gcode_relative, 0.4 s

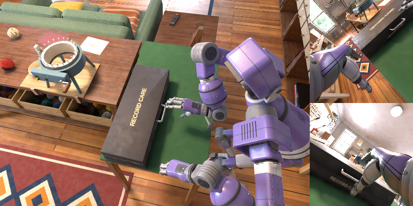R 462 34 127, 75 -5 -66, 66 -4 75, 96, tips 15 -9 124, 21 103 125, 3 103 126, -12 101 122. L 409 354 183, 1 0 -100, -96 27 0, 96, tips 15 9 124, 21 -104 125, 4 -103 126, -13 -101 122. Base. Camera 415 606 1096, 13 -53 -84, -98 -18 -4

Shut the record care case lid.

T1 G91 G1 X-29.5 Y-3.1 Z30.0 A0.3 B4.1 C0.1 S96.0
T1 M100 (index) 0.1 2.6 -1.2
T1 M100 (ring) 0.0 2.4 0.1
T2 M100 (ring) 0.0 -3.6 -0.2
